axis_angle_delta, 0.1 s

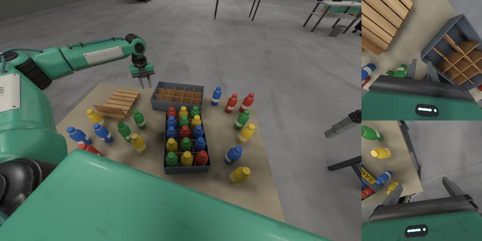R 432 -383 297, 0 0 -100, 0 -100 0, 110. L 614 387 175, 0 -1 -100, 61 -79 0, 28. Base. Head 18 51. Camera 126 23 587, 59 19 -78, 31 -95 0

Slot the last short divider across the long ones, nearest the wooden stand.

right position: 0.0 0.0 0.0; rotation: -0.70 -0.71 -0.08 0.1
left position: -2.8 3.9 0.0; rotation: 0.00 0.00 1.00 9.5
base: 0.0 0.0 0.0
head: -0.2 0.0
